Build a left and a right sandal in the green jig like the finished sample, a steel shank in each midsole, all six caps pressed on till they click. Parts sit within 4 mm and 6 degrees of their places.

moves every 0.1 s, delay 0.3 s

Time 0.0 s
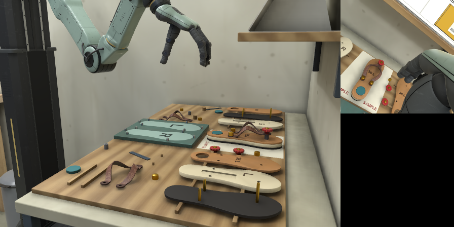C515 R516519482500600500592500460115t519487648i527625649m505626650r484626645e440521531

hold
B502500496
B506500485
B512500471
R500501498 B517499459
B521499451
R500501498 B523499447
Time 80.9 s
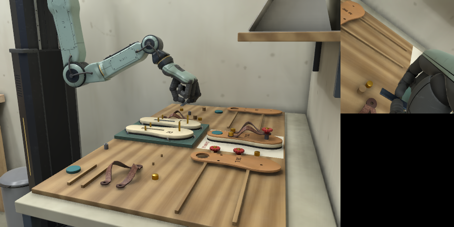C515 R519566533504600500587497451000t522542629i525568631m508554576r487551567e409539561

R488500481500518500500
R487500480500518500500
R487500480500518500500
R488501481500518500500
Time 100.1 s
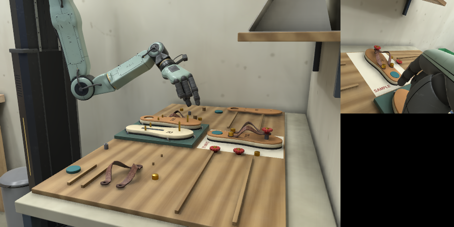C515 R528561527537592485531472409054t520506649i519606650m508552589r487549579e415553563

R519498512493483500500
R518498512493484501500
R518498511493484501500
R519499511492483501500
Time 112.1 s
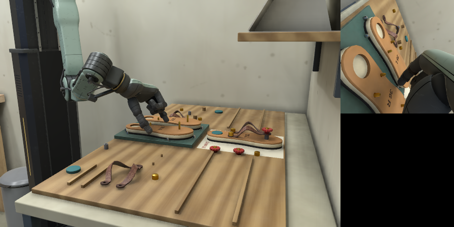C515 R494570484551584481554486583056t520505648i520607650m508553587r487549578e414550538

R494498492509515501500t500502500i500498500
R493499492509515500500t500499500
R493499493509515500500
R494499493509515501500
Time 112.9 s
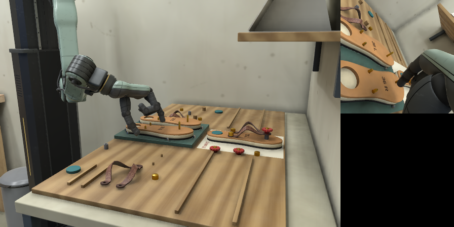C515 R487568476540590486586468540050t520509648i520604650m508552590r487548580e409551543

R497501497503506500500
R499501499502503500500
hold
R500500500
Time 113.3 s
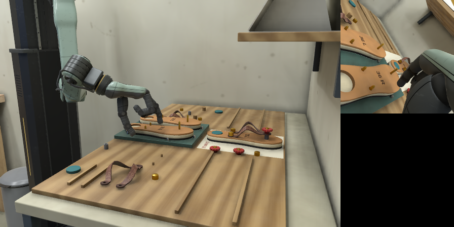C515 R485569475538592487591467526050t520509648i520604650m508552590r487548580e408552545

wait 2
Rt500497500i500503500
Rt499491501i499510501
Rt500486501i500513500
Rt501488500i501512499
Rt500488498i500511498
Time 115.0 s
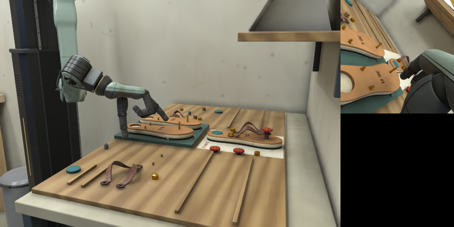C515 R485568474537592487591467523079t520489648i520623649m508552590r487548580e407552546

R486498483507516501500t500511500i500490500
R485498483507517502500t500510499i500490497
R485499483507518502500t500509495i500490491
R485499482506518502500t500510487i501490486
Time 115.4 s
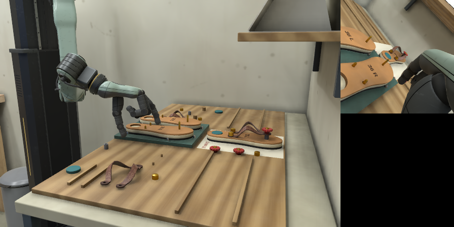C515 R480567467533594489594467501056t520505649i520606650m508552590r487548580e407552545

R485499482506518502500t501510483i502492484
R486500482506518502500i502492490
R486500483505518503500t501506492i501497495
R485500483505517503500t501506497i501497499
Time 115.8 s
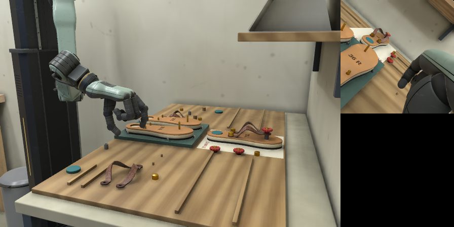C515 R473567461527596491592471475036t520517639i520593638m508552590r487548580e406552546

R485501483505517503500t501504499i501497500
R485501482505518503500i500497500
R486501482504518503500
R486501483504518503500
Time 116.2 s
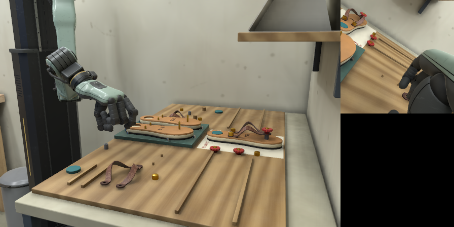C515 R466567452521598493581479445024t522526629i523586630m508552590r487548580e406552544

R486502483504518503500t500502499i500497499m500500498r500500498
R486502483503518503500t500501500i500499500m499500500r500500499
R486503483503518504500i500499500
R485503483503519504500i500501500m500500501r500500501
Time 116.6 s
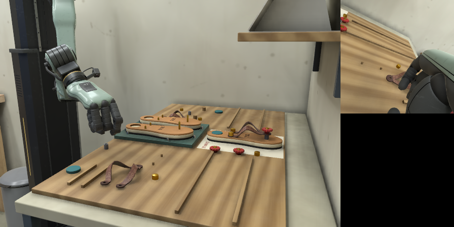C515 R459568444515599495563487423022t522527629i523584630m508552589r487548580e407551542

R485503483503519504500i500501500
R486504483503518504500
R486505482502518504500
R486506482501518504500
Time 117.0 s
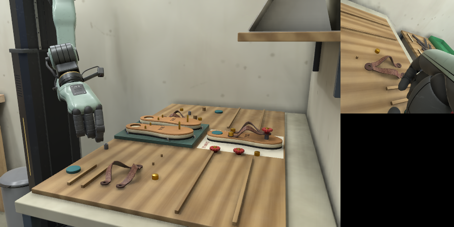C515 R453569437510599497541493409021t522528629i523584630m508552590r487548579e408550538

R487508484501517504500
R488509486501515504500
R491511490501511503500
R495512494501507502500
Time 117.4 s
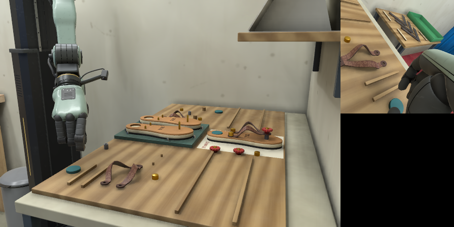C515 R446572429504600499515498401022t522528629i523584630m508552590r487548580e411549533

R498507497
hold
hold
hold
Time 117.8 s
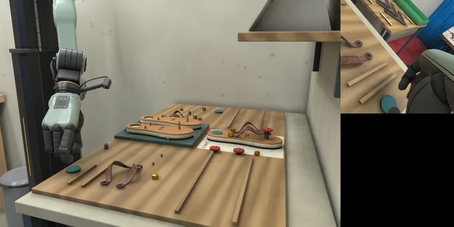C515 R443577425500600501500501400022t522528629i523584630m508552590r487548580e412548531

R500505500
R501511500499500499500
R501513501
R500511501
R500508500
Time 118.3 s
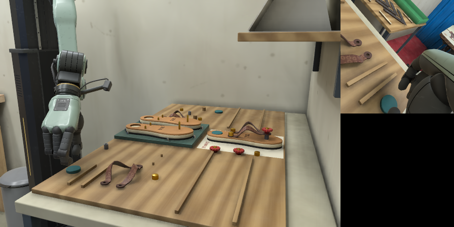C515 R443578425500600500500500400022t522528629i523584630m508552590r487548580e411548532

R500505500t500502500i500499501
R500503500t500505500i500496501
R500502500i501495500
Rt500504500i501494500
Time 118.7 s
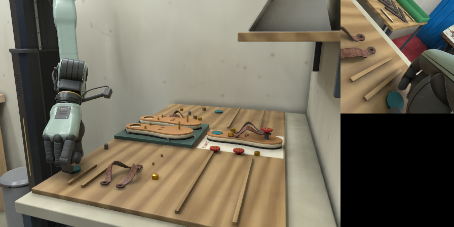C515 R443583425501600499500499400021t522528629i523584630m508552590r487548580e411549534

Rt500501500i500498500
Rt500500499i500498499m500500499r500500499
Rt500502498i500496498m500500496r500500496
hold
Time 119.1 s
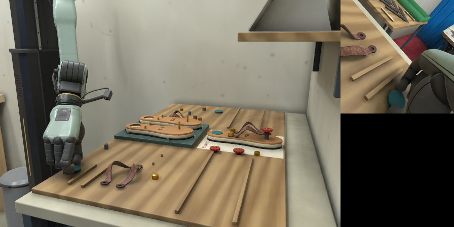C515 R443583425501600499500499400016t522531630i523580631m508552590r487548580e411549534

Rt500504498i501495498m500500496r500500496
R500499500m500500496r500500497
R501493502m500500496r500500497
R502486506m500500496r500501497
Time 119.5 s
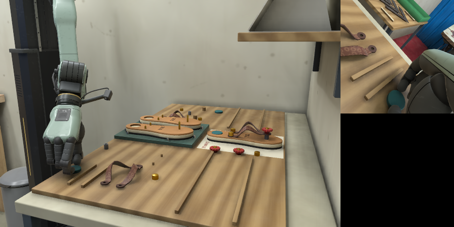C515 R443583425501600499500499400016t523531629i523580631m508552585r487548575e411549534

R507483518
R514484531501498499500m500501497r500501498
R518487540501497498500
R520489545501498497500t500503499m500501498r500501498
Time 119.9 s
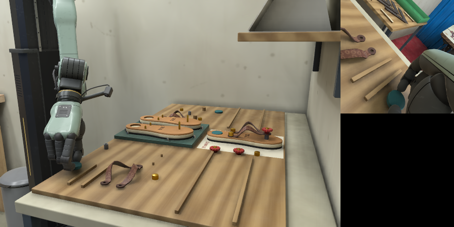C515 R444579427501600499500499400016t523531629i523580631m508552581r487549572e411549536

R521492547501498497500
R521494548501497497500
R521495548501497497500
R522495548501497497500
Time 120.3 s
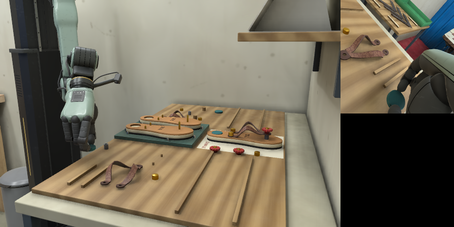C515 R452573445504600499503499400016t523531629i523580631m508554578r487550570e409552547

R522496549501497497500
R521497548501498498500
R521497548502498497500
R522498548502497497500
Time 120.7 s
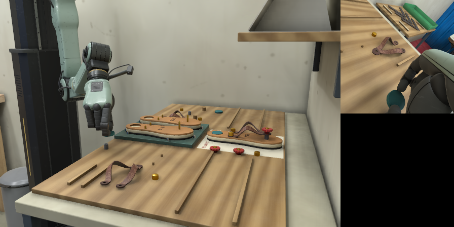C515 R461571467508600500507499400016t523531629i523580631m508554578r487550569e403554560

R522499549501497497500
R522499548501497497500
R522499548501497497500
R521500548502497497500
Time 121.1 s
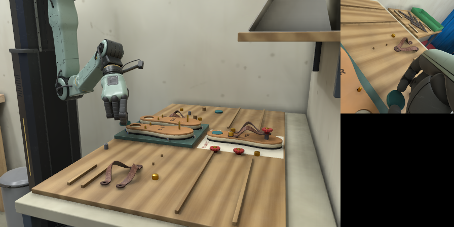C515 R471570491512599500511499401016t523531629i523580631m508554578r487550569e396553566

R520501544502497497500
R517502539501497498500
R513503530501498498500
R509503520
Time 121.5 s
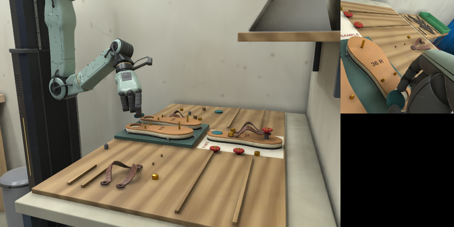C515 R480569512516599501515499401016t523531629i523580631m508554578r487550569e391553566

R505502510
hold
R501500500501499500500
hold
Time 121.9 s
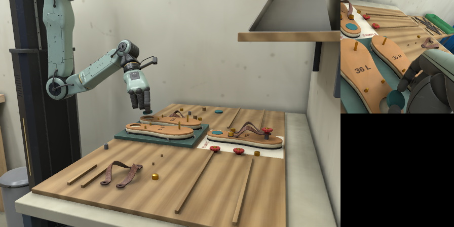C515 R484570521517599502516499401016t523531629i523580631m508554578r487550569e390553565

R500500500
R500501500
R501505500
R501509501
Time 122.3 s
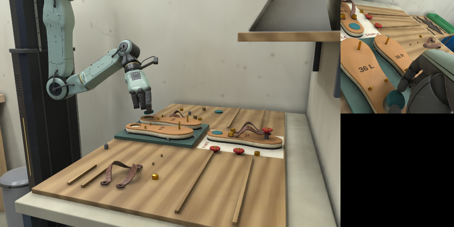C515 R485570521517598503517500401016t523531629i523580631m508554578r487550569e390553565

R501509501
R500506500
R499504499
R497503499
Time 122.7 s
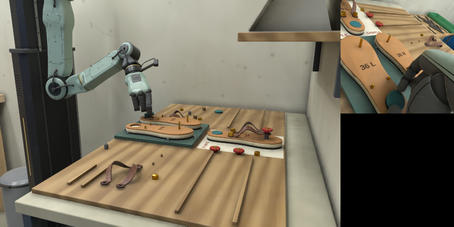C515 R485574521517598503517500401016t523531629i523580631m508554578r487550569e389553565

R498503500
R499503500
hold
hold
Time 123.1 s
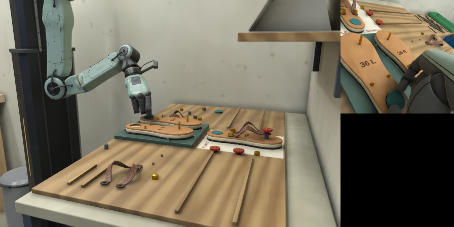C515 R484575521517598503517500401016t523531629i523580631m508554578r487550569e388553566

hold
hold
Rt500502499i500497499
R500499500t500500499i500499500
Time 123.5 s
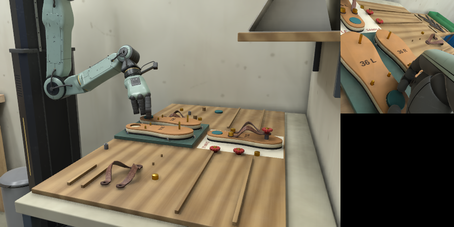C515 R484575521517598503517500401016t523531629i523580631m508554578r487550569e387553566

Rt500499500i500501500
hold
Rt500498501i500502500
R500499500t500499500i500502500m500499505r500499505
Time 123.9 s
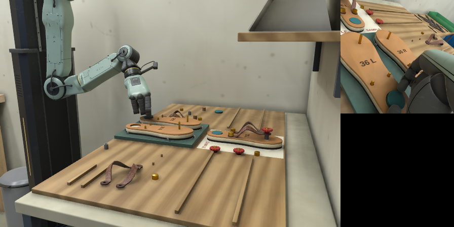C515 R484575521517598503517500401017t523531629i523580631m508554578r487550569e387553566

R500493500t500499500i500503500m500500507r500499507
R503487502t500500499i500502499m500500507r500499507
R515490510500497501500t500499499i500502499m500500506r500499505
R529495519499494502500m500499505r500499503
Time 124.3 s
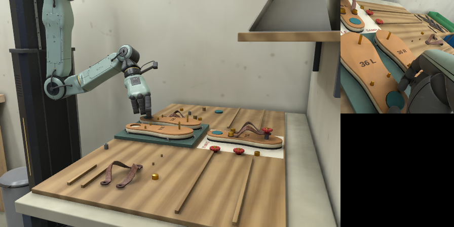C515 R484574521517598503517500401019t523529629i523582631m508553582r487549574e388553566

R538499526498493502500t500499500r500500502
R542501529498492502500r500500501
R543500529499491503500
R543500529499491503500
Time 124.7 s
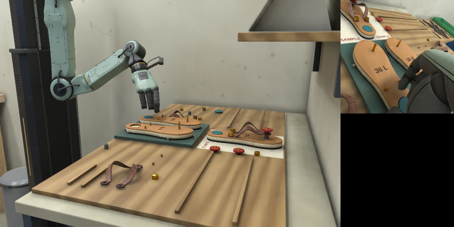C515 R495571529515599502524498403021t522528628i523584630m508552589r487548579e398554563

R543501529499491502500
R543501529500491502500
R543501529500491502500
R544501529499492502500
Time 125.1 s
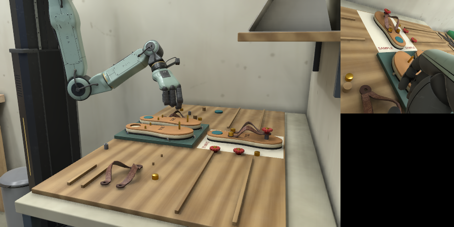C515 R514572542510599501537497407021t522528628i523584630m508552589r487548579e415553564

R543502529499492502500
R543502529500491502500
R543503529500491502500
R542504528500491502500
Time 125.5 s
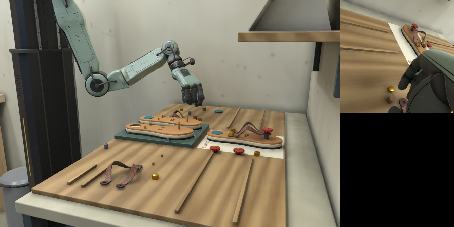C515 R536572558505600500550498414021t522528628i523584630m508552589r487548579e433548568

R539505525500492501500
R534505522500493501500
R525506516501495501500
R516507510501497500500
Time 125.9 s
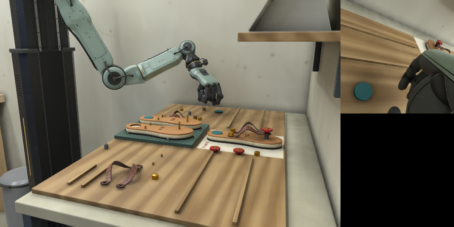C515 R551574569501600500560499420021t522528628i523584630m508552589r487548579e448541573

R507505504
R501502501
hold
hold
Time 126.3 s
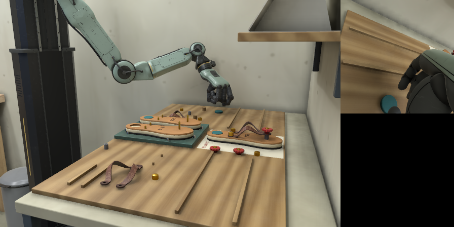C515 R559577574500600500564500423021t522528628i523584630m508552589r487548579e455537576

R500505498
R500511497
R499513498
R499511499
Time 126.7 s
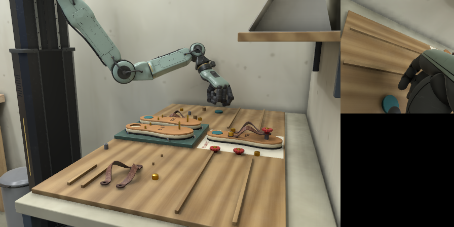C515 R559578574500600500564500423021t522528628i523584630m508552589r487548579e454538575

R500508500
R500505500t500502500i500499500
R500503500500499500500t500505500i500496500
hold
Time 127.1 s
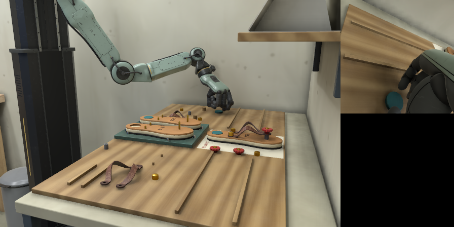C515 R559582573500600500564500423021t522528628i523584630m508552589r487548579e453538575

Ri500496500
R500500500t500497500i500500501
Rt500500499i500498499m500500499r500500499
Rt500502499i501496499m500500496r500500496
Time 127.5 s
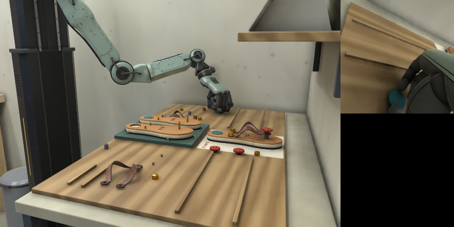C515 R559583573500600500565500424016t523532629i523581630m508552589r487548579e453538575

Rt500503499
Rt500503499m500500496r500500496
R500499500t500504499i500496499m500500496r500500497
R499492499m500500496r500500497
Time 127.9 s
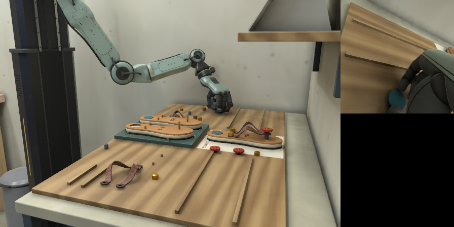C515 R559583574500600500565500424016t522531629i523580631m508552586r487548576e453538575

R497485497m500500496r500501497
R488480489499498500500
R477478480498496501500m500501497r500501498
R469481472498495501500
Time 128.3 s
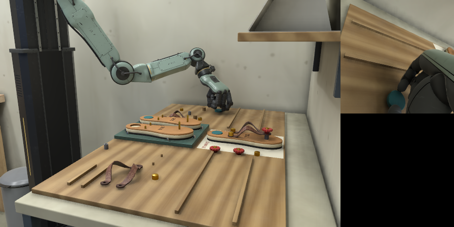C515 R559580573500600500565500424016t522531629i523580631m508552581r487549572e453539575

R464485467498494501500r500501498
R462489465498493501500
R462492465498493502500
R461494465498494502500
